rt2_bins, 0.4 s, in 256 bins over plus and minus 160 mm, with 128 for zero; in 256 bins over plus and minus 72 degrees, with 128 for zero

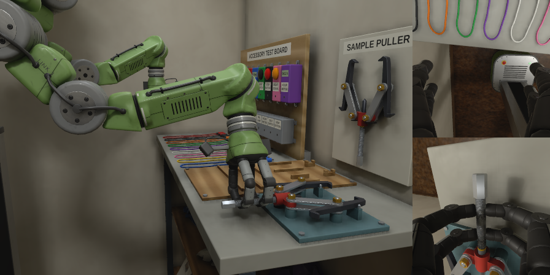R 457 -332 16, -4 -42 -91, 7 91 -42, 5, tips 18 -11 129, 18 11 130, -18 11 130, -18 -11 129. L 393 356 118, 0 0 -100, 0 -100 0, 126, tips 18 74 147, 18 -74 147, -18 -74 147, -18 74 147. Base. Camera 202 -838 259, 30 94 -18, 95 -31 -1

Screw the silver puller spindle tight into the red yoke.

0 129 136 128 214 122 126 255 128 125 130 128 132 130 128 132 131 128 125 130 128 128 128 128 128 128 0 128 128 128 128 128 128 128 128 128 128 128 128 128 128 128
